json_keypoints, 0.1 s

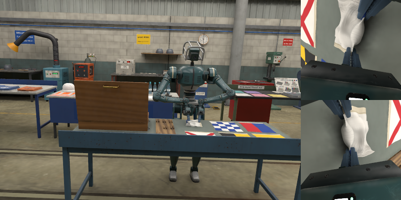R 340 -49 18, 52 14 -84, 85 -1 52, 3. L 348 49 20, 53 -15 -84, -85 0 -53, 4. Base. Camera 2496 -443 663, -98 0 -20, -1 100 3
{"right": {"points": [278.2, -65.1, 119.1, 330.3, -48.5, 11.7, 350.3, -48.6, 23.9]}, "left": {"points": [284.5, 67.4, 120.3, 337.6, 49.5, 13.5, 358.1, 49.5, 26.4]}, "base": [0.0, 0.0, 0.000]}

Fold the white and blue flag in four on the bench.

{"right": {"points": [275.9, -64.8, 117.0, 329.5, -48.2, 10.4, 346.7, -48.4, 21.0]}, "left": {"points": [281.6, 67.4, 118.3, 334.1, 49.5, 11.1, 355.6, 49.5, 24.7]}, "base": [-0.2, 0.0, 0.000]}
